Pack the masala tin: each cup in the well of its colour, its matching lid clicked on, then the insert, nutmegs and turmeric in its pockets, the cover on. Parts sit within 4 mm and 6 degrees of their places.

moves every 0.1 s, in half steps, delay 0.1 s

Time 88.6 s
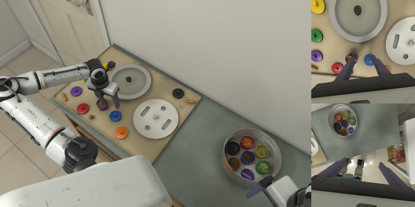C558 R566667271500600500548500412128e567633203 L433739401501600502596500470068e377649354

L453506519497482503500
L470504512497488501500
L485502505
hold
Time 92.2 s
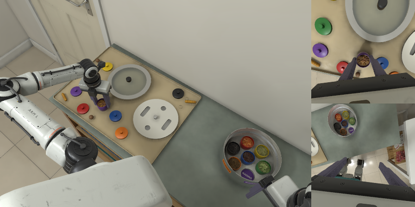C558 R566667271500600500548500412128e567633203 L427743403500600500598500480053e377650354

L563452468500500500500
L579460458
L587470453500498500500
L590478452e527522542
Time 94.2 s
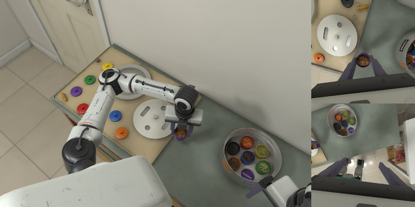C558 R566667271500600500548500412128e567633204 L523726354499600500599501485053e461675385

L594490451e591476467
L594492453
L592492452501498498500
L592490451
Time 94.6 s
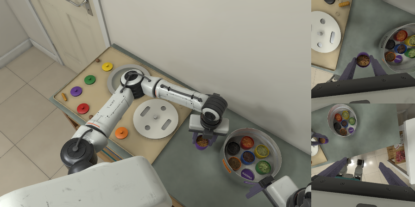C558 R566667271500600500548500412128e567634204 L543724344499600500599501487053e482672376

L592492451
L592494451
L594494453499498497500
L592496452
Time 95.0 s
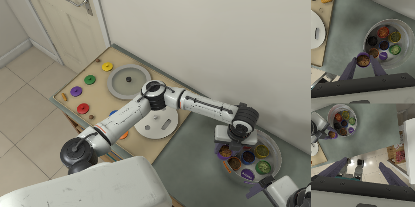C558 R566667271500600500548500412128e567633204 L567722332498600500599501488053e499669360

L589498454501498498500
L578502460
L565504468
L544508480
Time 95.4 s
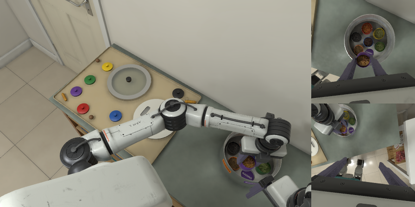C558 R566667270500600500548500412128e567633204 L582722324498600500599502489053e512665338

L525508490
L511506498
L504504499
hold
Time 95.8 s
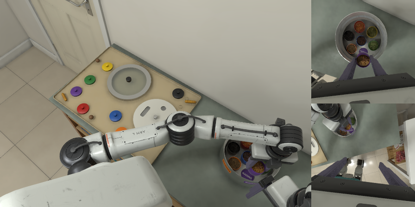C558 R566667271500600500548500412128e567633204 L587723321499600500599501489053e514665333

hold
L500500500
hold
hold
L500516500
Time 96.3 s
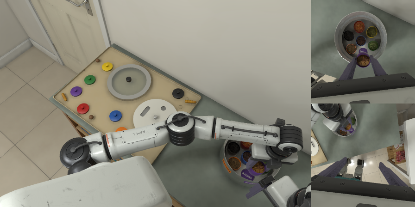C558 R566667271500600500548500412128e567634204 L587723321500600500599500489053e514665333

L499536502
L499558504
L501568503e495530509
L500566500e496528505
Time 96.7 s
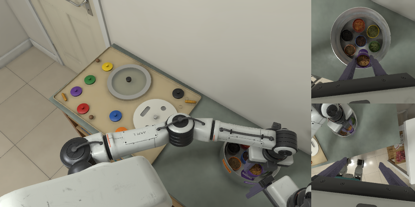C558 R566667271500600500548500412128e567634204 L587735322499600500599501489053e513671334

L500556500e495524502
L500542500e496522499
L502532501e497518497
L500524500e498510499
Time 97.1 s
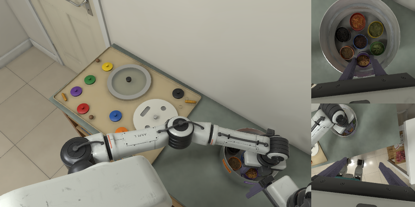C558 R566667271500600500548500412128e567634204 L587745322499600500599501489053e513676334

L500516500e496508501
L500508500
L500504500
hold
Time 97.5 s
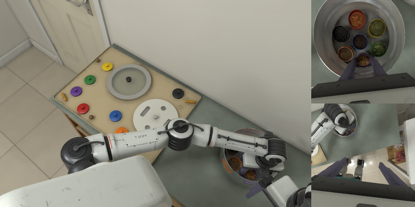C558 R566667271500600500548500412128e567633203 L587747322499600500599501489053e513677333

hold
hold
L500500500500500500514
L500500500500500500506
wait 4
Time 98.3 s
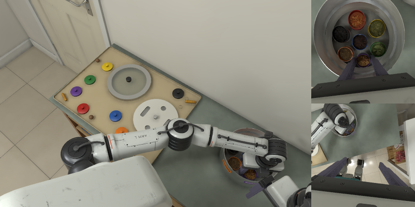C558 R566667271500600500548500412128e567633203 L587747322499600500599501489059e513677333

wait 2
L500478500
L500452500500500500471
L500426500
L496412505
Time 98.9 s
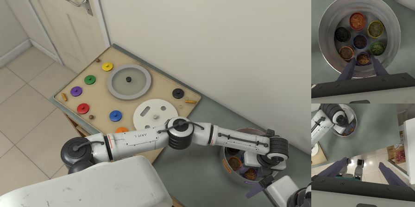C558 R566667271500600500548500412128e567633203 L587740322499600500599501489058e513672334

L481424529500504500500
L462448557500508500500
L448476579500510500500e456494597
L443498588499512502500e444502595
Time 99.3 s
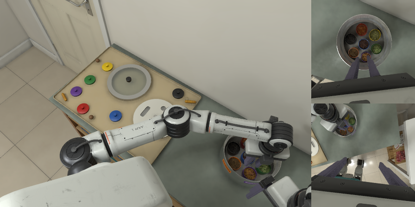C558 R566667271500600500548500412128e567633203 L580725333501600501599499484030e507668349

L439506591499514502500
L439508591499514502500
L439508593499512502500
L439506593499512502500
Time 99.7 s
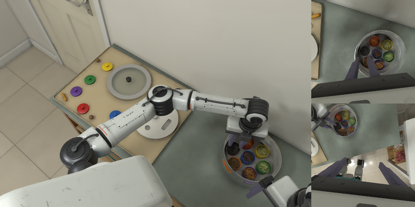C558 R566667271500600500548500412128e567633203 L566726353500600500597500474030e493670367

L439506591499514502500e435500555
L440506589499514502500
L439504591500512500500
L439506591500512500500
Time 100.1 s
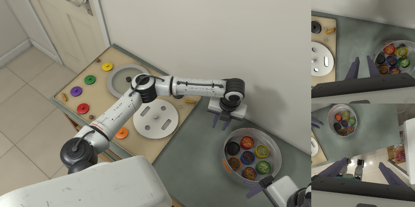C558 R566667271500600500548500412128e567633203 L554727370500600500594500466030e478671378

L441506591499512502500
L441506591501514503500
L439508591502514501500
L439510591500514500500e450494520
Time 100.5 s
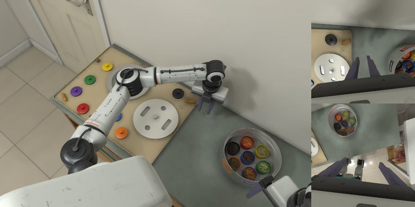C558 R566667271500600500548500412128e567633203 L541729390500600500590500456030e465672384

L441514591500514500500
L442516590502516501500
L443526588502516501500
L447534581500512500500
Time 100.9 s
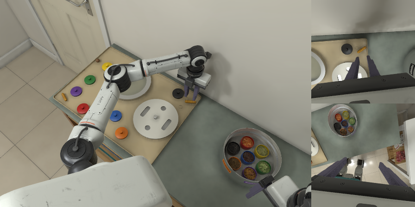C558 R566667271500600500548500412128e567633203 L528732410500600500584500446030e456672387

L457544565500506500500
L470546547
L484540526
L494530511502500501500
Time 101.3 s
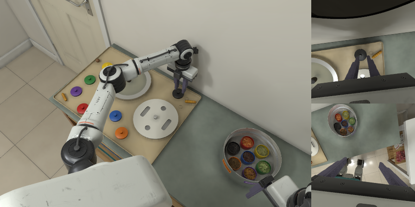C558 R566667271500600500548500412128e567633203 L519742423500600499582499443030e453675387

L497516503
hold
L500500500
hold
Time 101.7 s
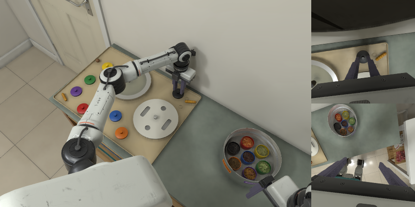C558 R566667271500600500548500412128e567633203 L518745423500600500582500443030e453676387

hold
L500502500
L500506500
L499510502
L500512500
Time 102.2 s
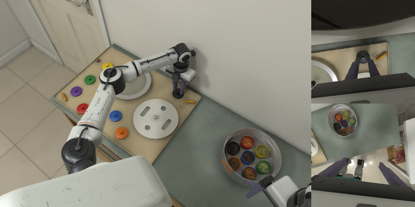C558 R566667271500600500548500412128e567633203 L518746424500600500582500443030e453677387

L500512500
L500512500
L500512500
L500510500
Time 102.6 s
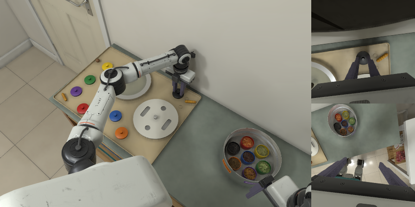C558 R566667271500600500548500412128e567633203 L518749424500600500582500443030e453678387

L500506500
hold
L500502500500500500470
hold
L500500500
